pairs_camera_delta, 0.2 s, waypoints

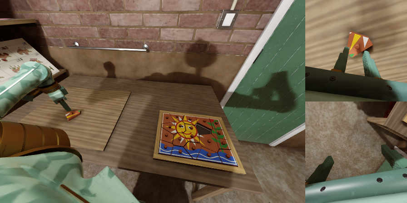R 468 256 140, 0 74 67, -48 -59 65, 110. L -476 34 564, 2 74 67, -77 -41 48, 32. Base. Head 37 42. Camera 1284, 0 -74 -67

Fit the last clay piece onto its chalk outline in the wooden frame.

R: position x=+0 y=+0 z=+0 | L: position x=-3 y=+11 z=+11 | base forward=+0 left=+0 turn_left=+0.0
